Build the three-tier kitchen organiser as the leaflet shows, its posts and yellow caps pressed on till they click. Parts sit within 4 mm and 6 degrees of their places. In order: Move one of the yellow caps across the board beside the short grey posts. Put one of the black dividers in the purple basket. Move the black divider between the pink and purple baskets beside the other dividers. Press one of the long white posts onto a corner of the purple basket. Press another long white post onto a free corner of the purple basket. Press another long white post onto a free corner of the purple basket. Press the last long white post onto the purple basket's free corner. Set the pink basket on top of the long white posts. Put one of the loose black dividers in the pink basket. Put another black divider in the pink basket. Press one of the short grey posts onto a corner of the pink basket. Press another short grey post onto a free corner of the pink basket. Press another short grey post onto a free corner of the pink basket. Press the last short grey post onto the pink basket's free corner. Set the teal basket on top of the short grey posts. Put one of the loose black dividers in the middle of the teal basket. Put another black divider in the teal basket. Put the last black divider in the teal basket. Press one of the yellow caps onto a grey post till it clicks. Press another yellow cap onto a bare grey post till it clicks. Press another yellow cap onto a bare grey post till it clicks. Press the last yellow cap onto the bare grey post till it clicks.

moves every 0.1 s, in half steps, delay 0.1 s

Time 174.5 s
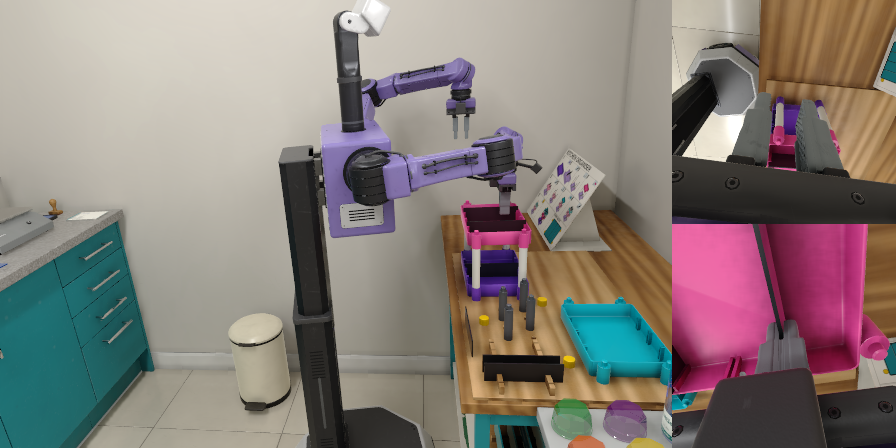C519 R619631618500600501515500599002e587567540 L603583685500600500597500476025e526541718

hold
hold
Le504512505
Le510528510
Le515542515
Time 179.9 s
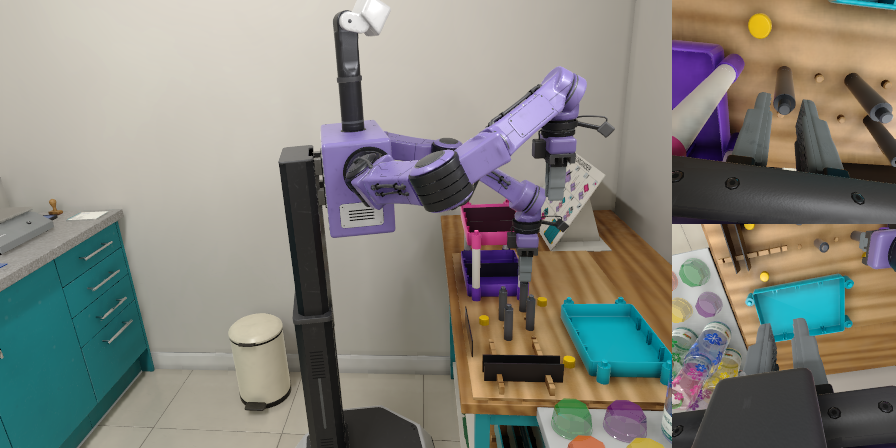C519 R609584505500600500515500599018e542557464 L612654552500600500476500403025e578583627

hold
L500502500
L500500500500500500475
hold
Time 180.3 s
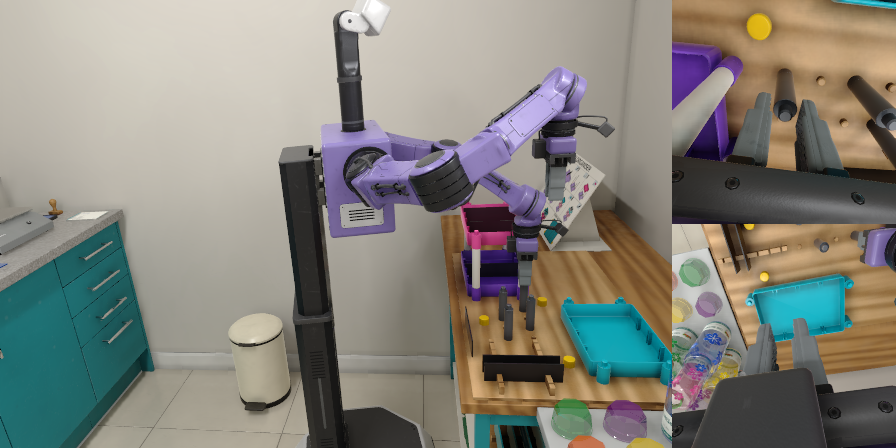C519 R609584505500600500515500599018e542557464 L612656552500600500476500403014e578585627

hold
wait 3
L500474500e503494506
L500446500
L500404500
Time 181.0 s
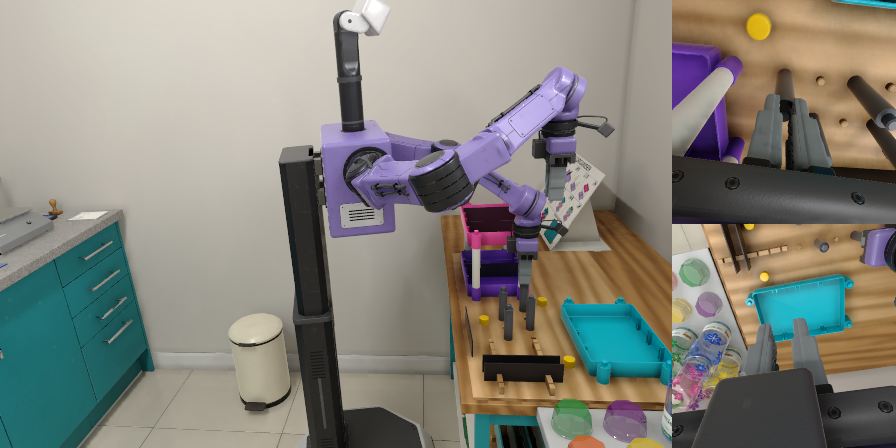C519 R609584505500600500515500599018e542558464 L612655552500600500476500403011e578584627

L499378502
L499360502e509432512
L497354501
L500352500
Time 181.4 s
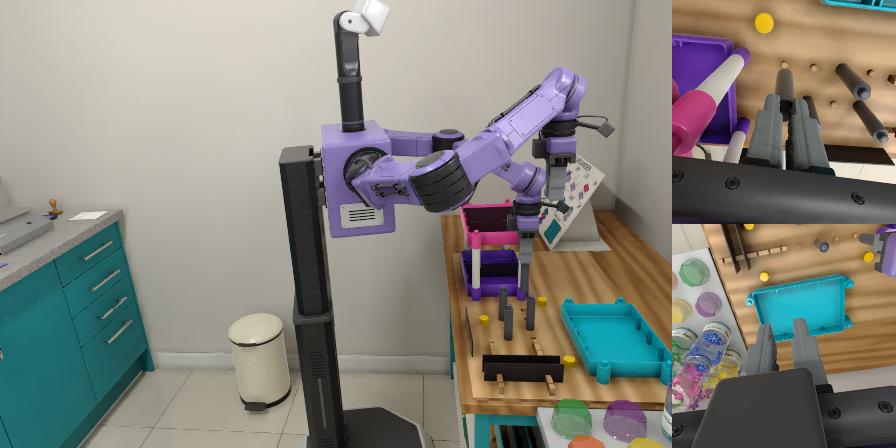C519 R609584505500600500515500599018e542557464 L612635552500600500476500403011e580573630

L501352503
L502354513500498500500e494426506
L503358524500494500500e494430515
L508370552500490500500e501436537
